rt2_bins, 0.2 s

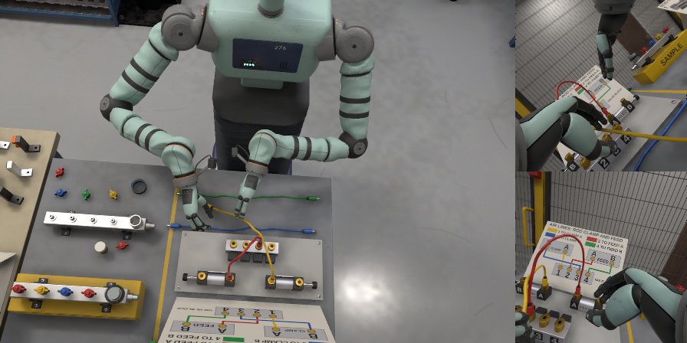R 515 -128 1025, 25 53 -81, 97 -20 17, 21, tips 13 23 104, 18 56 106, 3 56 105. L 453 -43 963, 44 -17 -88, -88 13 -47, 28, tips 13 -19 104, 18 -59 105, 3 -59 105. Base. Camera 859 -43 2120, -42 4 -91, -5 100 6

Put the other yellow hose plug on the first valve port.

0 127 131 134 128 128 128 189 128 128 128 128 128 128 128 128 128 115 105 122 153 127 119 168 128 128 128 128 128 128 128 128 128 128 128 128
